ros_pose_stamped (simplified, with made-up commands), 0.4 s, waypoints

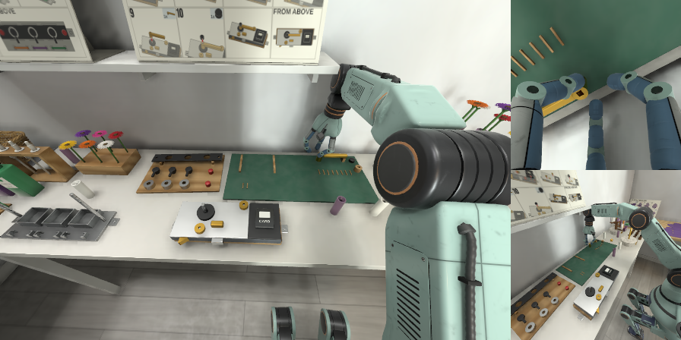R 623 7 61, 4 10 -99, 86 51 8, 31, tips 0 -23 146, 20 12 146, -20 12 146. Base. Head 3 45. Camera 104 214 468, 70 3 -71, 5 -100 0
pose: {position: {x: 0.6234, y: 0.0073, z: 0.0610}, orientation: {x: -0.493, y: -0.868, z: -0.051, w: 0.008}}
gripper: {position: 0.0310}
thumb: {thumb_x: 0.0000, thumb_y: -0.0234, thumb_z: 0.1465}
index: {index_x: 0.0203, index_y: 0.0119, index_z: 0.1461}
middle: {middle_x: -0.0204, middle_y: 0.0120, middle_z: 0.1461}
base: {forward: 0.0000, left: 0.0000, turn_left: 0.000}
head: {pan: 0.046, tilt: 0.791}

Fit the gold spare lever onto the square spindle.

pose: {position: {x: 0.6283, y: -0.0164, z: 0.0649}, orientation: {x: -0.478, y: -0.878, z: -0.001, w: 0.002}}
gripper: {position: 0.0314}
index: {index_x: 0.0206, index_y: 0.0120, index_z: 0.1462}
middle: {middle_x: -0.0207, middle_y: 0.0121, middle_z: 0.1462}
base: {forward: -0.0001, left: -0.0001, turn_left: 0.000}
